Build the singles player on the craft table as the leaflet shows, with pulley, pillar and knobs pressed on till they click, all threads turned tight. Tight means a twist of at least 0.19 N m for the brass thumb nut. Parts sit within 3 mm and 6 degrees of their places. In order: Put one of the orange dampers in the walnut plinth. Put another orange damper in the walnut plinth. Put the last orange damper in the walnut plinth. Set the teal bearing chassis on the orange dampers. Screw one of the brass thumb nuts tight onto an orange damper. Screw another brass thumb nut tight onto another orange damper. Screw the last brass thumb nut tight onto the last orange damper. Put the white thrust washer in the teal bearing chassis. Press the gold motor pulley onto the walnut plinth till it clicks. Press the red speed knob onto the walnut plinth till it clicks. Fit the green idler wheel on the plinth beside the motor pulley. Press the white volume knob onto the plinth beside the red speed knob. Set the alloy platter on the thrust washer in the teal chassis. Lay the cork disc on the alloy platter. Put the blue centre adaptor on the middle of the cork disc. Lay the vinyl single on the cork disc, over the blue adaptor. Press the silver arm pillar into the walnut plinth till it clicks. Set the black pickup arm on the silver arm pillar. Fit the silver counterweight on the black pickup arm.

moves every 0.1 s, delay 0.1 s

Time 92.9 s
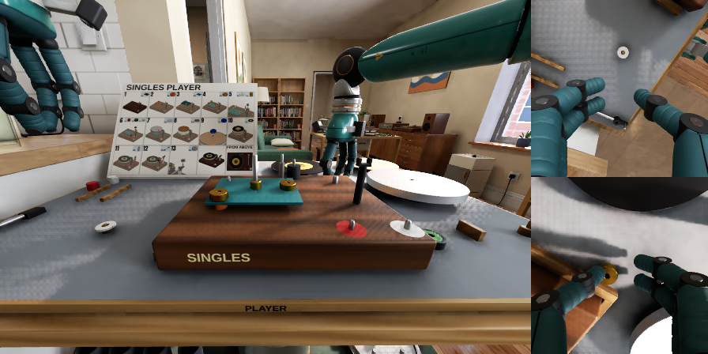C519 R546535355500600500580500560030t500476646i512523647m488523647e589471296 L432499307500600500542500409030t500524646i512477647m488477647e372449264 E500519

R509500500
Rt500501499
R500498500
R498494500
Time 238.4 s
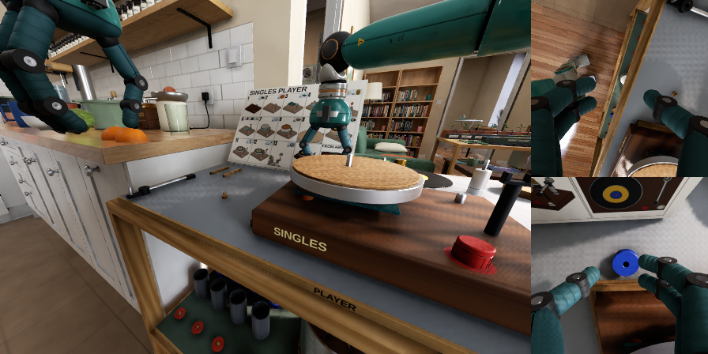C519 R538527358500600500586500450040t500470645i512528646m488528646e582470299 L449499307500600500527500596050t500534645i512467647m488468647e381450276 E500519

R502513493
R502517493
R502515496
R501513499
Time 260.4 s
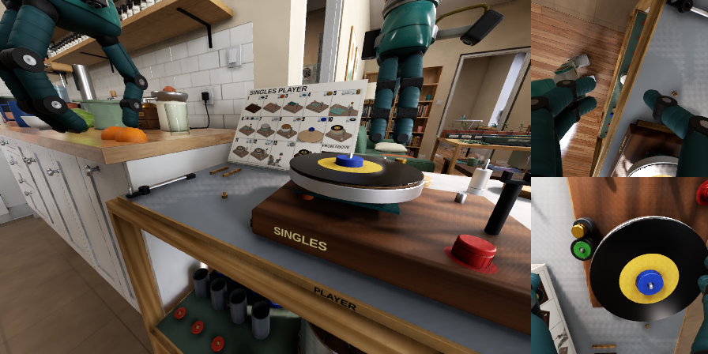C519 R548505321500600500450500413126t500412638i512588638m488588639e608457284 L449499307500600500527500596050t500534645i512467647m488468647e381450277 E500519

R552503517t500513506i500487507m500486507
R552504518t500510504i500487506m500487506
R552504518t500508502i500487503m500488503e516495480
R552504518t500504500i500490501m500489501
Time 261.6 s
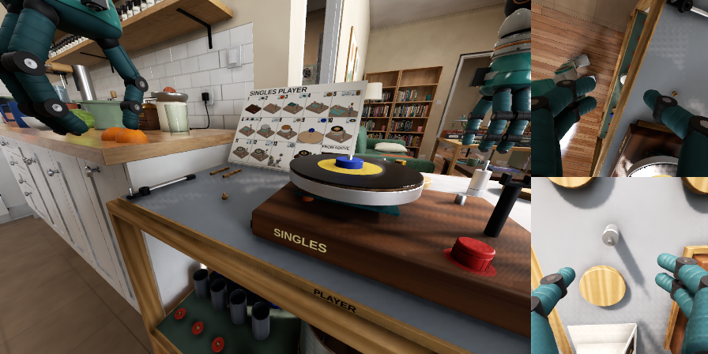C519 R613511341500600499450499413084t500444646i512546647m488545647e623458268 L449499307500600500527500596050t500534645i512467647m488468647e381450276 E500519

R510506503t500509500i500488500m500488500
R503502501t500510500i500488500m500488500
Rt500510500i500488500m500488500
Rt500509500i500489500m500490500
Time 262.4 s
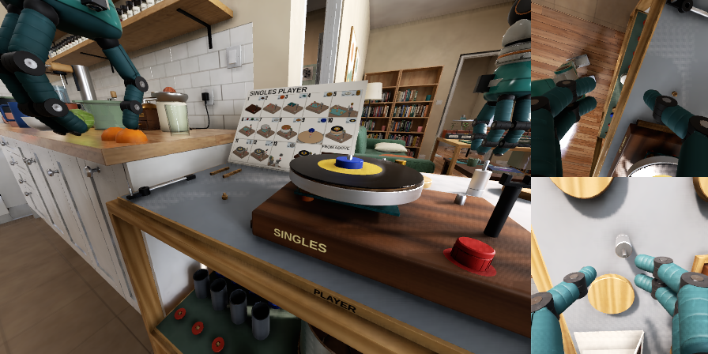C519 R617513342500600500450500413038t500468646i512524647m488523647e623460269 L449499307500600500527500596050t500534645i512467647m488468647e381450276 E500519

Rt500502499i500499500m500499500
Rt500504499i500498500m500499500
Rt500507499i500497500m500498500
Rt500506499i500497499m500498499
Rt500502500i500501500m500501500
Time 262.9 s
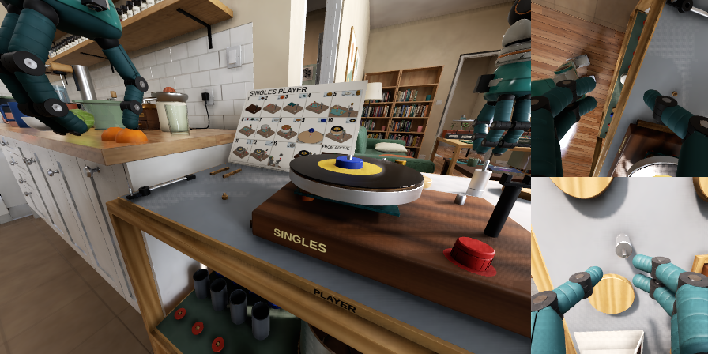C519 R617513342500600500450500413029t500475645i512521647m488521647e623460268 L449499307500600500527500596050t500534645i512467647m488468647e381450276 E500519

R501503499
R503511495t500499501
R505518492
R504521495i500501500
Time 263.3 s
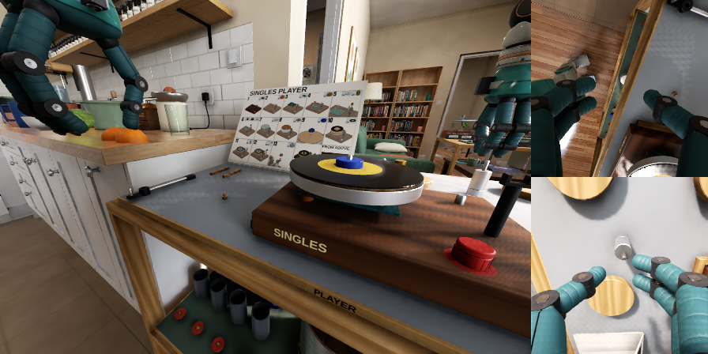C519 R618515341500600500450500413027t500477645i512521647m488522646e624460268 L449499307500600500527500596050t500534645i512467647m488468647e381450276 E500519

R501521498
R499519500
R499515501
R500512500500501501500
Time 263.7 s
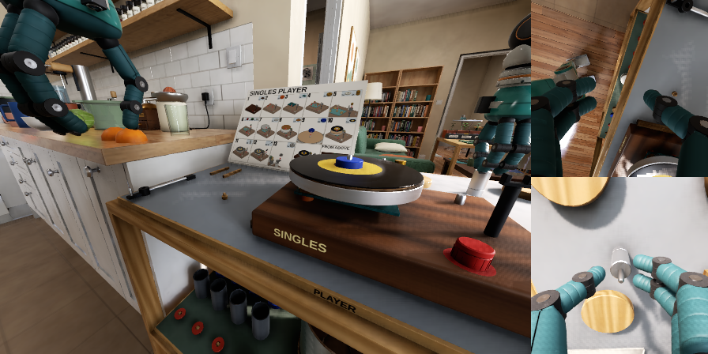C519 R619524340500600500450500413028t500476646i512522647m488522646e625463266 L449499307500600500527500596050t500534645i512467647m488468647e381450276 E500519

R500509500
R500505500500500500500
hold
hold
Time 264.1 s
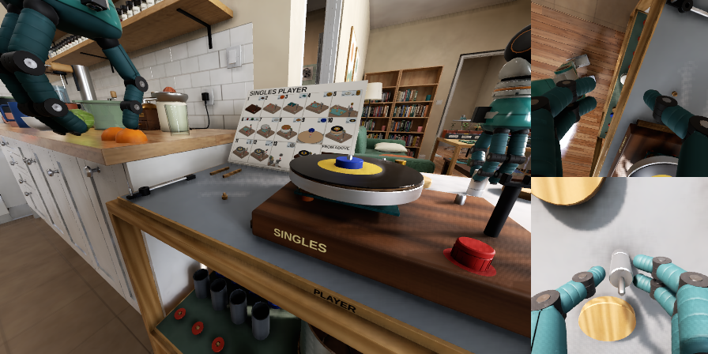C519 R618528340500600500450500414028t500476646i512522647m488522646e625464266 L449499307500600500527500596050t500534645i512467647m488468647e381450276 E500519

R500499500500501500500t500502500i500498500m500499500
Rt500505500i500495500m500495500
Rt500505500
R500500500500499500500t500505500i500495500m500495500
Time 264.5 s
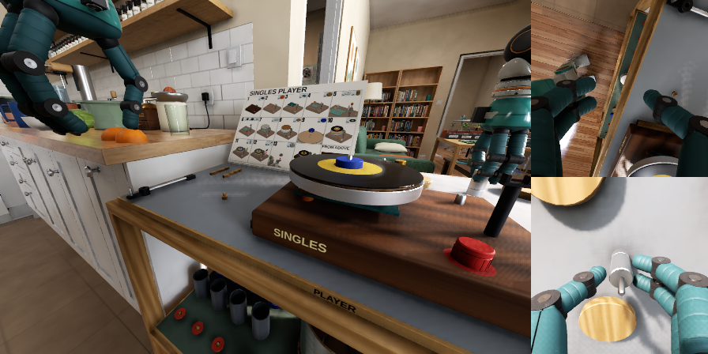C519 R618528340500600500449500414025t500478646i512521647m488521647e625464266 L449499307500600500527500596050t500534645i512467647m488468647e381450276 E500519

Rt500505500i500495500m500495500
Rt500505500i500495500m500495500
Rt500502500i500499500m500499500
Rt500510496i500493497m500494497
R500499499t500518491i500486494m500487494
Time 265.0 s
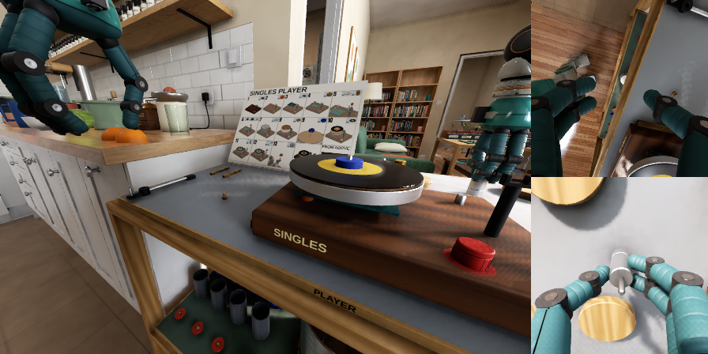C519 R618528340500600500450500414017t500482646i512516647m488516647e625464266 L449499307500600500527500596050t500534645i512467647m488468647e381450276 E500519

R495493497t500524488i500482492m500482492
R488485493m500483493
R475482485i500481492m500482493
R465482479
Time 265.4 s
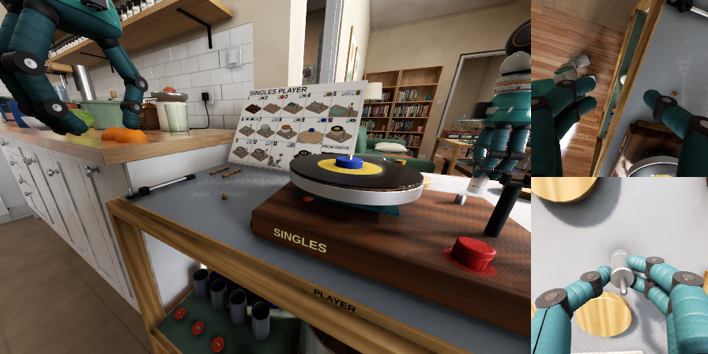C519 R615524338500600500450500414013t500485645i512516646m488515646e626462264 L449499307500600500527500596050t500534645i512467647m488468647e381450276 E500519

R459483475
R457484474e503487493
R456485474499500500500
R456484474
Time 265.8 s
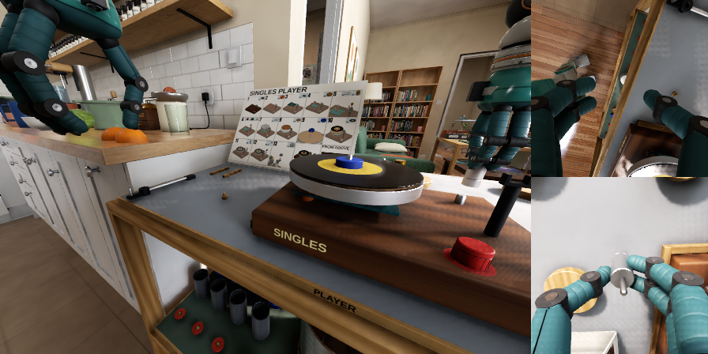C519 R599517329500600501450501414013t500485645i512515646m488515646e628458261 L449499307500600500527500596050t500534645i512467647m488468647e381450276 E500519

R457484474
R458485475
R462486477
R467488480499500500500
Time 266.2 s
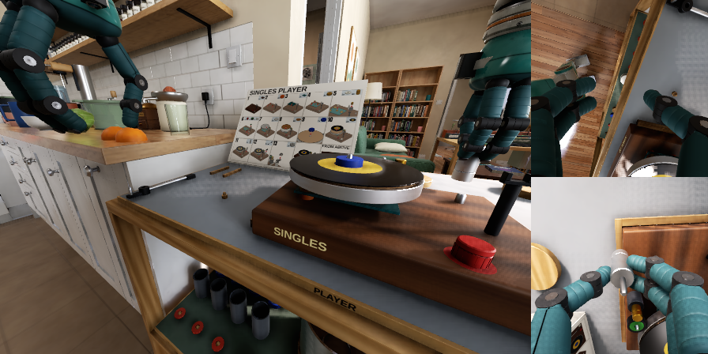C519 R580510319500600500450500414013t500485645i512515646m488515646e627455261 L449499307500600500527500596050t500534645i512467647m488468647e381450277 E500519

R474491485
R482494489
R491497494
R497499498
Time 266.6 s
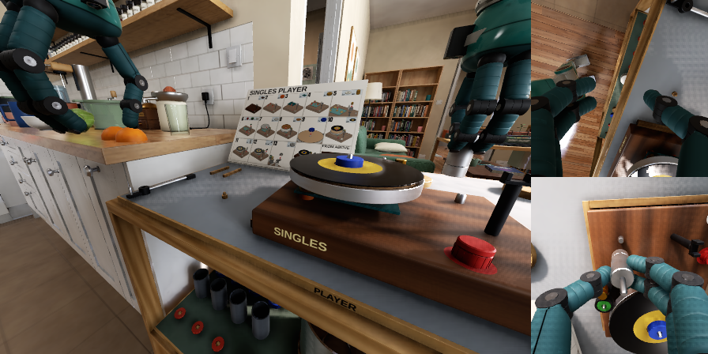C519 R568506312500600500449500414013t500485645i512515646m488515646e625454265 L449499307500600500527500596050t500534645i512467647m488468647e381450276 E500519

hold
hold
R506505499
R512510497
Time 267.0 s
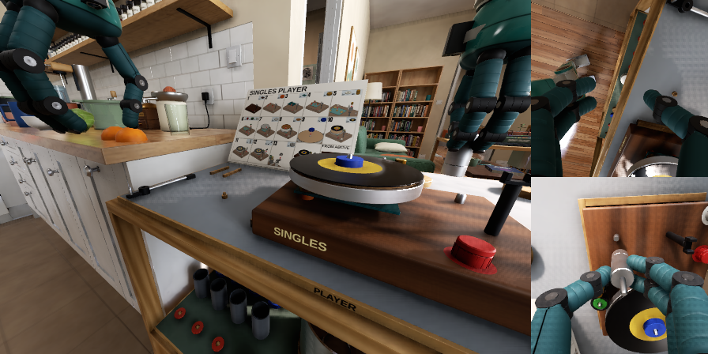C519 R568507311500600500449500414013t500485645i512515646m488515646e625454264 L449499307500600500527500596050t500534645i512467647m488468647e381450276 E500519

R512512497
R508512498500500501500
R504511499
R502509500
